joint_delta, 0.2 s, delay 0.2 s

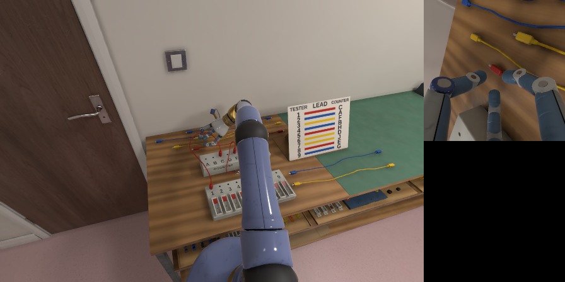R joints 13 66 -9 50 55 80 63, 690 -10 859, 12 71 -70, -12 -68 -72, 26, tips 0 -21 147, 18 11 146, -18 10 147. Torso joints 480. Base. Head -15 44. Camera 20 130 1508, 70 -19 -69, -26 -97 0

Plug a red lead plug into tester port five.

R474506508531504458488499i500501500m500500500 B500500500
